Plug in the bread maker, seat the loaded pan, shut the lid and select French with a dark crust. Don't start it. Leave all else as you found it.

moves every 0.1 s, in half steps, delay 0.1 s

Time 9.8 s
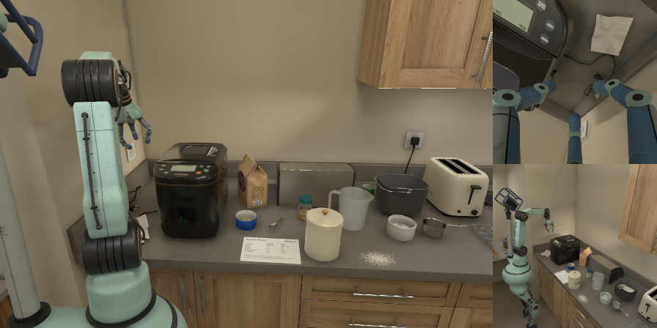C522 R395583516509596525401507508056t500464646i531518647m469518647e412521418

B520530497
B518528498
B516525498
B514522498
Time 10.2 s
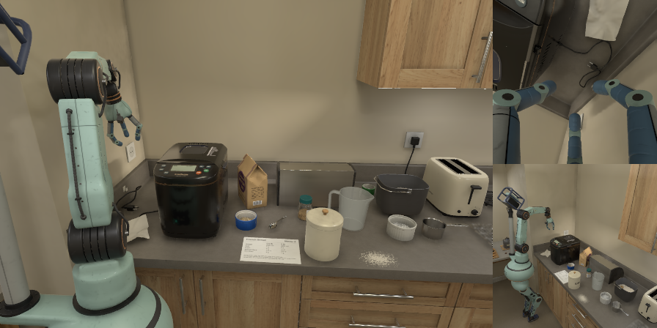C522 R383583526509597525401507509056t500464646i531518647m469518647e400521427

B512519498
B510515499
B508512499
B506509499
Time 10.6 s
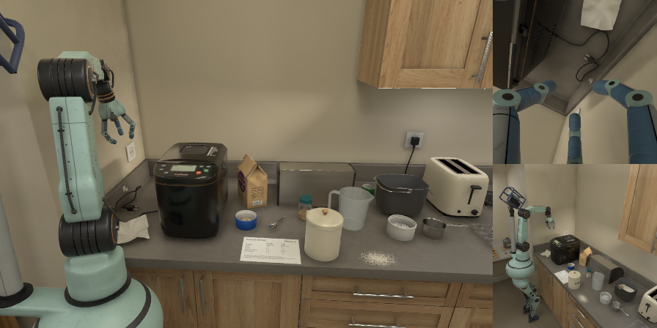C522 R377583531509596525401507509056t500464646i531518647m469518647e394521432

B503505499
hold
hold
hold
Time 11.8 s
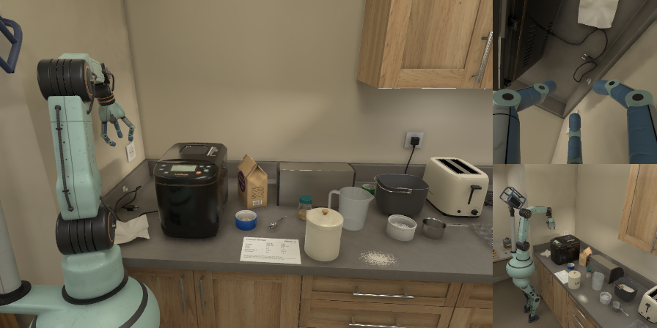C522 R375591535509598519401507509056t500464646i531518647m469518647e390523442

R496596542480500501500
R497600540482500502500
R495600536486500502500
R492600529490500501500
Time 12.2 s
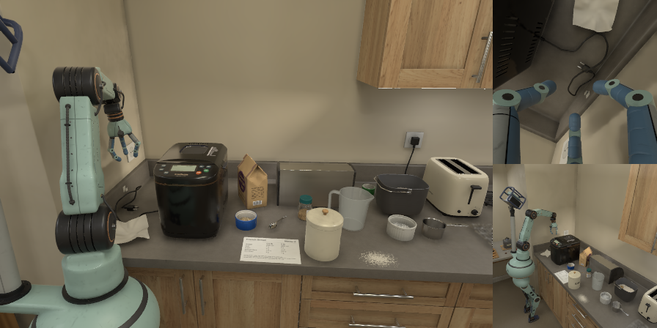C522 R374612544508600504401507508056t500464646i531518647m469518647e387530460

R489602523494500501500
R488602516
R488592513500500500500
R488582511
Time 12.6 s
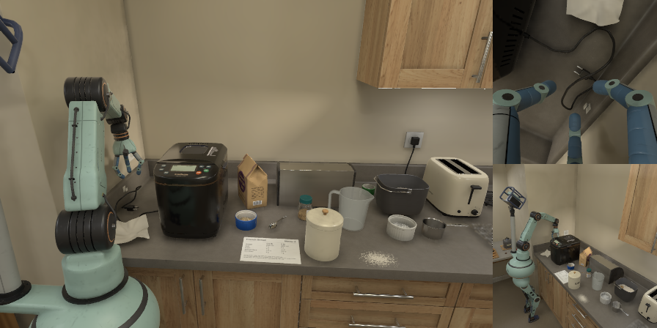C522 R372634548507600499401507508056t500464646i531518647m469518647e384537472

R491564509
R495542505
R498522502
hold
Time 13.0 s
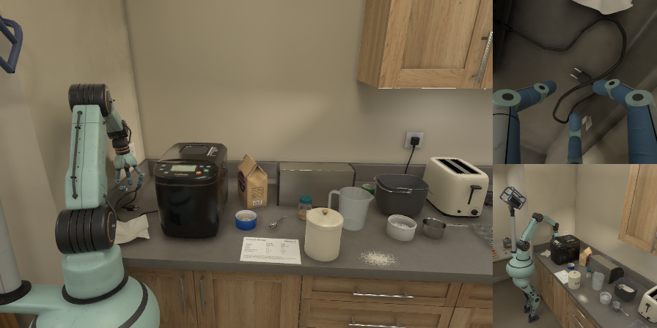C522 R371646550507600499401507508056t500464646i531518647m469518647e383541477

hold
hold
R486514502500498500500
R473530502
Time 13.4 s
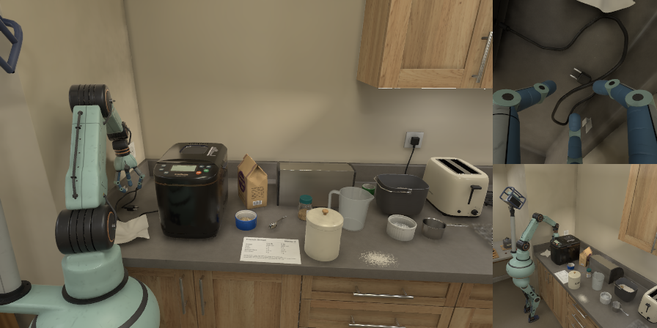C522 R370648550507600499401507507056t500464646i531518647m469518647e382541477

R479544503
R490552503
R498554500
R500556500t500505500i496498500m504498500
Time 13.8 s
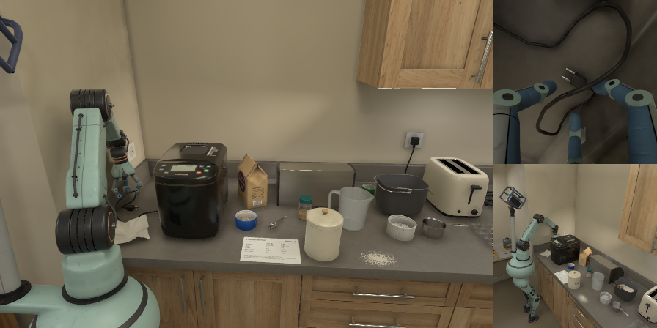C522 R367658550507600499401507507056t500464646i531518647m469518647e380546482

R500552500
R498548500i496498500m504498500
R498538500t500508498i489493496m511493496
R500532500t500501500i499499500m501499500
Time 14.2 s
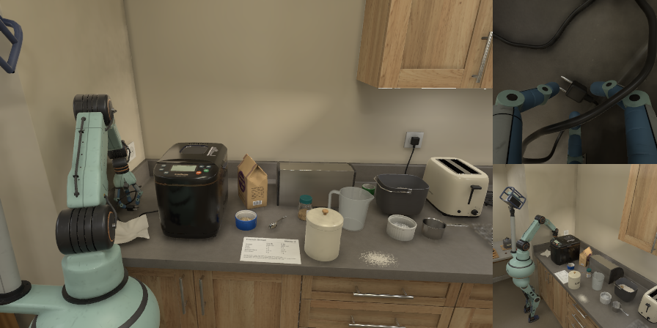C522 R366669550507600499401507507045t500469646i526515646m474515646e379550486

R500528500
R500526500
R500514500
hold
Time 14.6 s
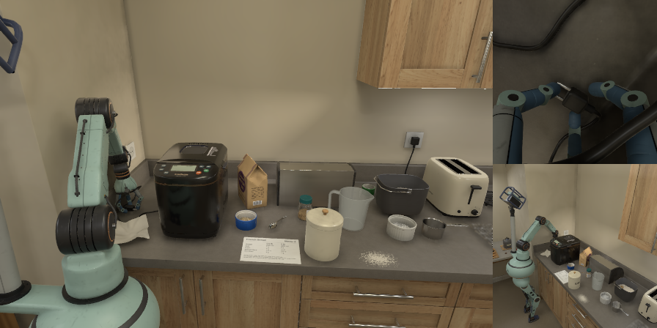C522 R366673550507600499401507507044t500469646i526515646m474515646e379552488

Rm499501500
Ri501501500
Rt500505500i496498500m505497500
R502500500t500511500i490494500m510494500
R504496501t500511500
Rt500512500i490494500m510494500
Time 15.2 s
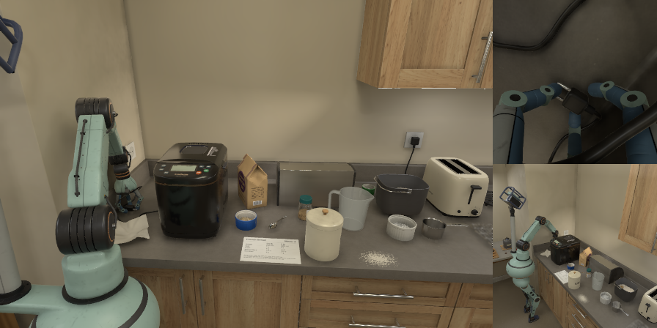C522 R367673550507600500401507507037t500473646i523513646m477513647e379552488

Rt500502499i496498498m505498498
Rt500513494i482490490m519490490
Rt500521488i472485481m529484481
Rt500523487i470484480m531483479
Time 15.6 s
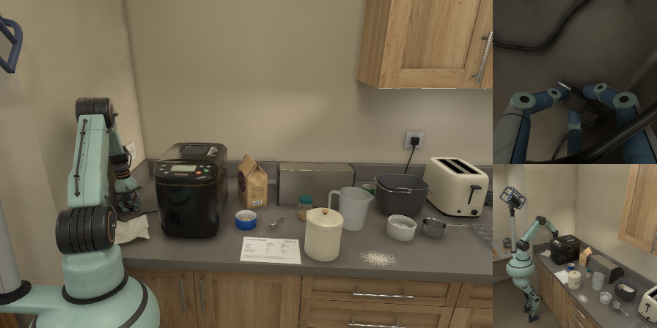C522 R367673550507600500401507507024t500481646i518509646m482510647e379552488

Rm530484480
Rt500521489
Rt500520489
R500496500
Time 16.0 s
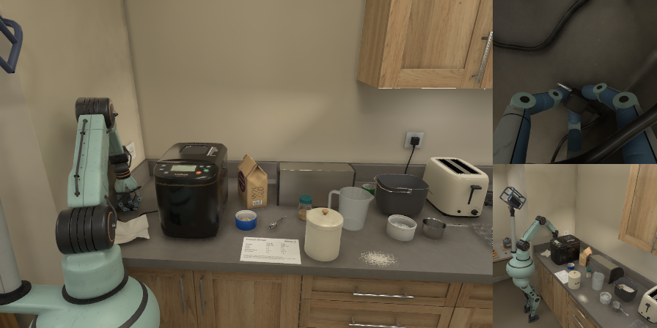C522 R367673550507600500401507507022t500483645i518509646m482509646e379552488

R506474499
R512450500
R516434498500504500500
R518428498500510500500
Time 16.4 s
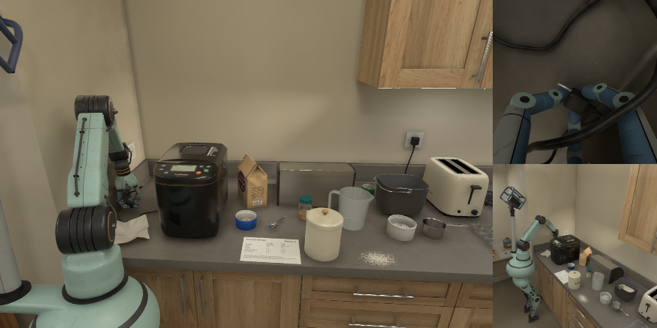C522 R369666550507600500401507507022t500483645i518509646m482509646e381547484

R520426501500522500500
R518428502500532500500
R516434502500538500500
R514442502500538500500
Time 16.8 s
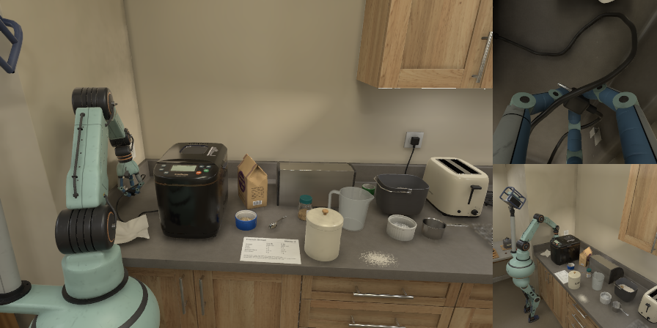C522 R372650550507600499404507525022t500483645i518509646m482509646e384542478

R514446502498538500500
R516446502498538500500
R516446504500538500500
R514446502500538500500
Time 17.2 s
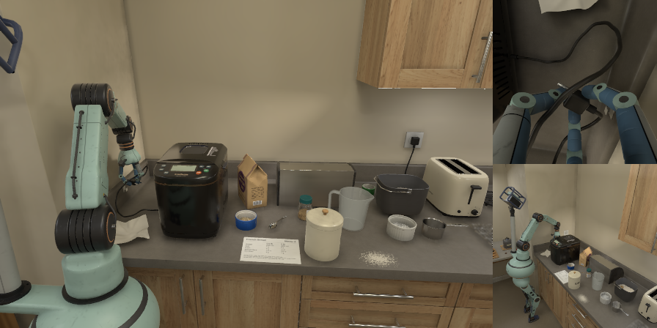C522 R376638551506600496415507552022t500483645i518509646m482509646e386539475

R514446502500540500500
R514446502500540500500
R516448502500538500500
R516450502500538500500
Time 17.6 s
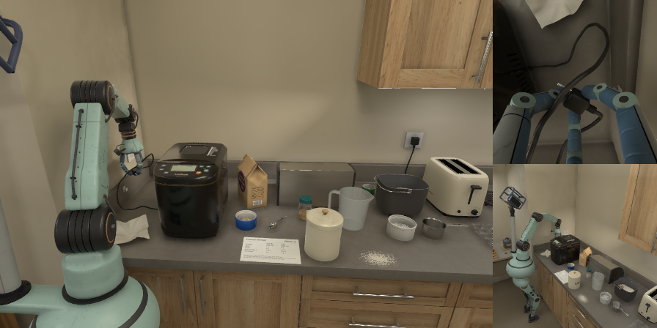C522 R379626551505600495433507574022t500483645i518509646m482510646e388537472

R516454502500538500500
R518454502498538500500
R518454502498538500500
R518456500500538500500
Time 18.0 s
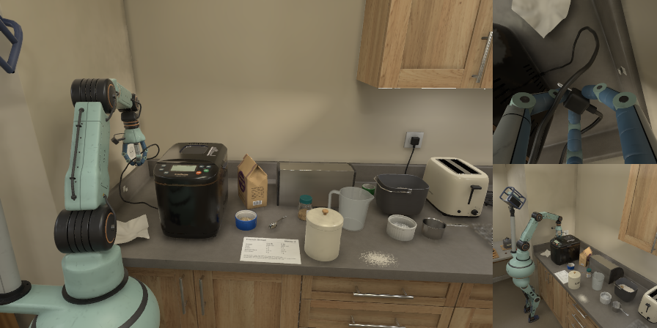C522 R382616552503600493457508590022t500483645i518509646m482510646e390536471

R518458500500538500500
R520460501498540500500
R520462503498540500500
R520464503500538500500
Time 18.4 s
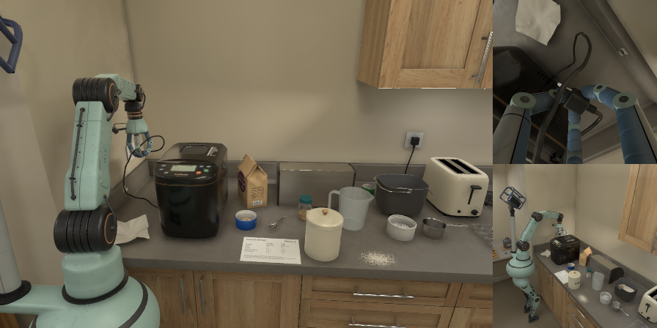C522 R386607552501600492485508599022t500483645i518509646m482510646e391536471

R520466503500538500500
R520466501498538500500
R522468501498538500500
R522468503498538500500
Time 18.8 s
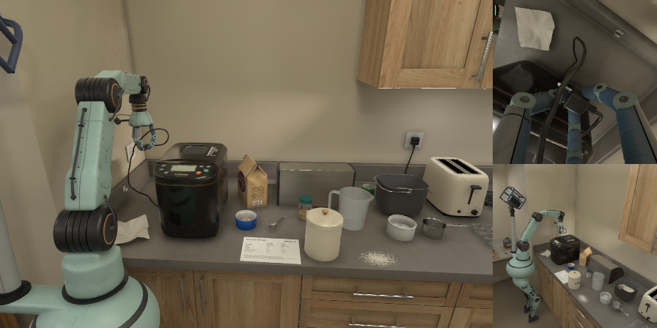C522 R391600552499600491514509599022t500483645i518509646m482510646e393536471

R522470501500538502500
R524472501500538502500
R524474501500538500500
R524480501498538500500
